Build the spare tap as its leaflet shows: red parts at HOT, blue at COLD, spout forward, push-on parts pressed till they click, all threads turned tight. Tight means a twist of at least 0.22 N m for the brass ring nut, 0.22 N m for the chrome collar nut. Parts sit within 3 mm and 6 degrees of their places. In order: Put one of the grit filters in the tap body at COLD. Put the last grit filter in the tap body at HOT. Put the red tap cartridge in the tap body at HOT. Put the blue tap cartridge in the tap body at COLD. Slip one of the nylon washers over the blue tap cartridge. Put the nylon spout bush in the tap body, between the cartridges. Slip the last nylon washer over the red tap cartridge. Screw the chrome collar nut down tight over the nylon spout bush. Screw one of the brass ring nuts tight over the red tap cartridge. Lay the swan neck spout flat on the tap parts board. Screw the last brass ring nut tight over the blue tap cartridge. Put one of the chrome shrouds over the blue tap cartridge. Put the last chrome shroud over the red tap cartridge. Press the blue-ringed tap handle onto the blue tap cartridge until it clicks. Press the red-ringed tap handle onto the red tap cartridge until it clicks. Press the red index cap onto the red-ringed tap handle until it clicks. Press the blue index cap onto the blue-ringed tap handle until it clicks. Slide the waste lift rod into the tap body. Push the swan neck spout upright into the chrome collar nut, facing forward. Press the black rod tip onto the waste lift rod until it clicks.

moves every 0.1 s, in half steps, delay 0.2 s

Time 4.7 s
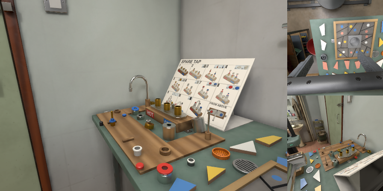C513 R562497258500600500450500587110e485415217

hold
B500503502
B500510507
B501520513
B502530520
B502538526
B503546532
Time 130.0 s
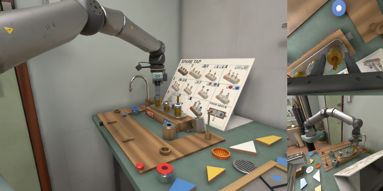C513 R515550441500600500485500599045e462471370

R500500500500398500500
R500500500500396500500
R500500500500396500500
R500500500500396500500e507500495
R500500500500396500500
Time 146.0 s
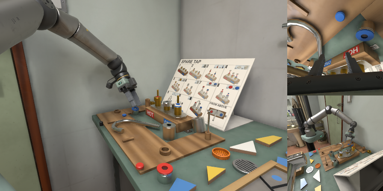C513 R491553433538588472522521595051e433465376

R529496577521444528500
R530498575525442521500
R530498575529440514500
R532500576532442509500
R529504577535444500500
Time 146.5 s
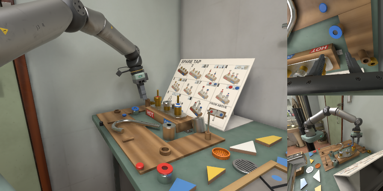C513 R499551452519598500471506595051e449469374

R530508575537444492500
R528508574538446483500
R529514573539452477500
R525522568535460476500
R522528561528470477500
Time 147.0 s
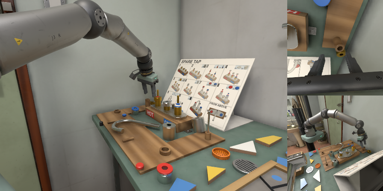C513 R507552473512591539425483564051e463474371

R514532543516484484500
R505530524
R501520510503500499500
hold
hold
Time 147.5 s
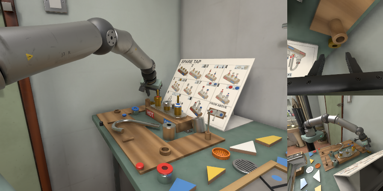C513 R512559486514580559410485542051e468487373

hold
R496522502
R494540506
R494542506
R496528502501500498500
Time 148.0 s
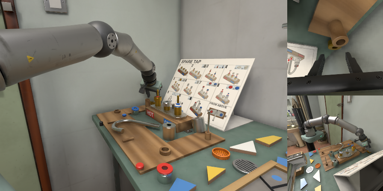C513 R512562487514579559410485542051e468490374

R497514501
hold
hold
R500500500500500500475
hold
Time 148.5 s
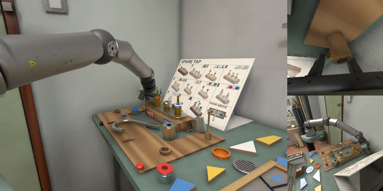C513 R511568487515579559410486542051e468492374

hold
hold
R500498500
R502488501
R502476501
R502474501
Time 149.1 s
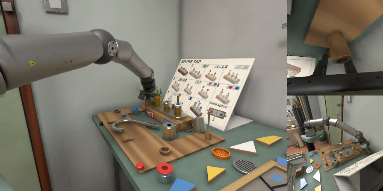C513 R511567487515579559410486542036e468492374

R502480501
R502490501
hold
hold
R504478493
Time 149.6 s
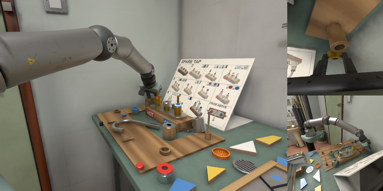C513 R512562488515579559410486542036e467489374

R508454482500498500500
R518436462501484498500
R525434441503470495500
R530434425506462494500
R529440419505456496500
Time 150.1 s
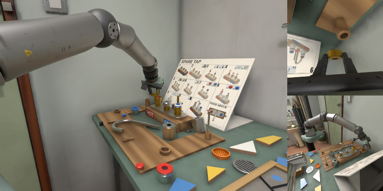C513 R514552482511578561407487534036e471480369

R531448416505454496500
R530452413507454495500
R529454410507456495500
R528458408506456497500
R528460405508454498500
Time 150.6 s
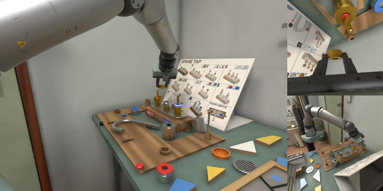C513 R522537458490575566401492494036e490466344

R527464402508454498500
R524468400508454498500
R522472399509454501500
R519480395509454501500
R515494395509454501500
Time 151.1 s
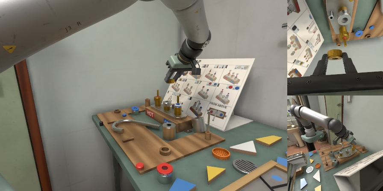C513 R529526432464571561412497452036e502465322

R508522412506464501500
R505548436503474502500
R501550463
R502536485
R499518497500498500500
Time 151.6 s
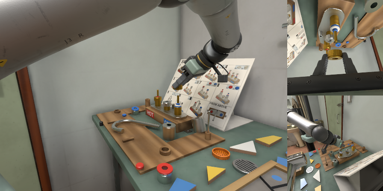C513 R532531409445567551432500426036e509472310

R500506500
hold
hold
R500510500
R500524500
R500540500
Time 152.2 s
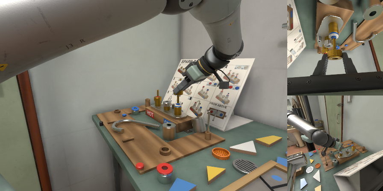C513 R532534408445567550433500426036e510474309

R500550500
R500542500
R500526500
R500516500
R500512500
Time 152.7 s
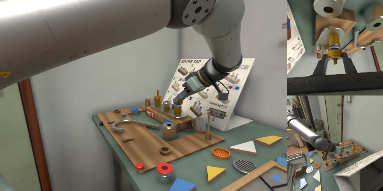C513 R532545408445566550433500426036e512479310

R500510500
R500508500
hold
hold
R500502500500508500500
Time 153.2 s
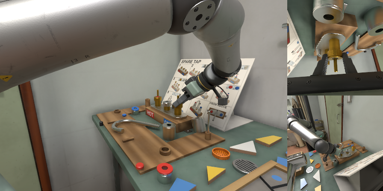C513 R532548408445567550433500426036e513481310

R500502500500516500500
R501502498500514500500
R501502498500510500510
R500502500500504500509
hold
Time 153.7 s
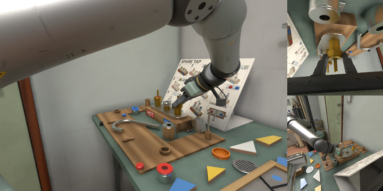C513 R532548408449566555427501431036e512478307

R500500500
R500500500498500499500
R500502500489502491500
R500504500480500483500
R499502502477500480500
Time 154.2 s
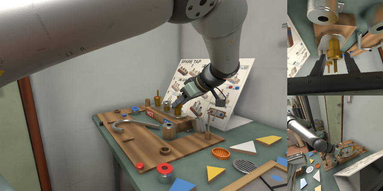C513 R532548408450567555426500433045e512477306

R502504501478500478500
R500502500478500478500
R500502500475500479500
R501502498475500479500
R501502498477500480500
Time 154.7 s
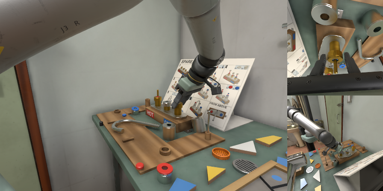C513 R532549408465585540426500433045e506466315

R500500500477500480500
R500500500477500480500
R501500498475500479500
R501500498475500479500
R500500500477500480500
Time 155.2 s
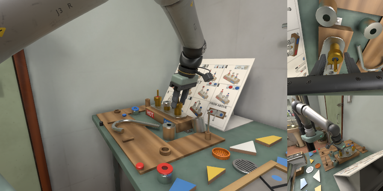C513 R532549408483597519426500433045e497459326

R501498498480494479500
R501498498487462486500
R500500500496426495500
R503502499500412500500
R500500500500410500500
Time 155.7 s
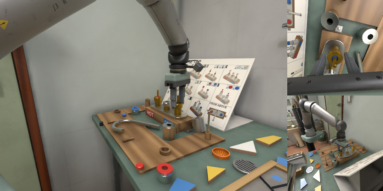C513 R532549408500600500435500424045e489456336

R500500500500410500500
R500502500500410500500
R500500500500410500500
R500500500500414500500e520516482
R500500500500434500500
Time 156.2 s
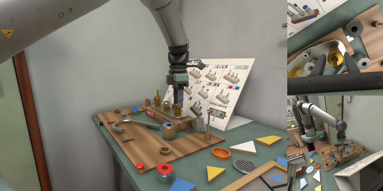C513 R532549408500600500515500401045e494459332

R500500500500458500487
R497500501500478500500
hold
hold
R500502500500502500494
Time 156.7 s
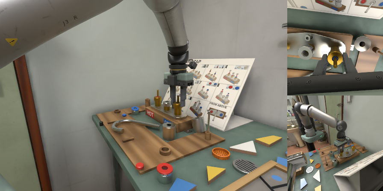C513 R532549408501600500564499424036e497462329

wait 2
R500502500500546500500
R500502500500592500500
R500502500500606500500
R500502500500608500500
R500502500500608500500
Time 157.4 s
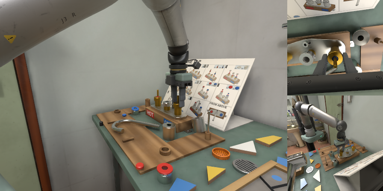C513 R532549408500600500534500406036e495460331

R500502500500608500500
R500502500500608500500
R500502500500608500500
R500502500500608500500
R500502500500608500500
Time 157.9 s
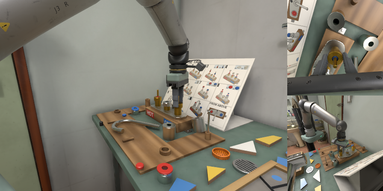C513 R532549408500600500436500423036e489456336

R500502500500606500500e485494514
R500502500500608500500
R500502500500608500500
R500502500500608500500
R500502500500606500500
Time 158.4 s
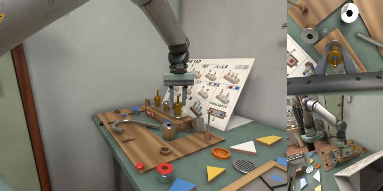C513 R532549408500600500401500516036e484454341

R500502500500606500500
R500502500500608500500
R500502500500608500500
R500502500500608500500
R500502500499608502500
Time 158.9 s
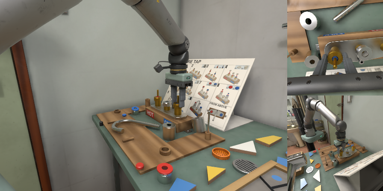C513 R532549408500600500473500596036e476452347

R500502500499606502500
R500502500500606500500
R500502500498608499500
R500502500498608499500
R500502500500608500500
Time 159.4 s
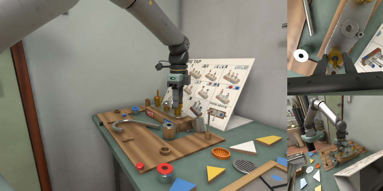C513 R532549408500600501569500572036e470453353

R500502500500608500500e486506515
R500502500499608502500
R500502500500604500500
R500502500500586500500
R500502500500564500510
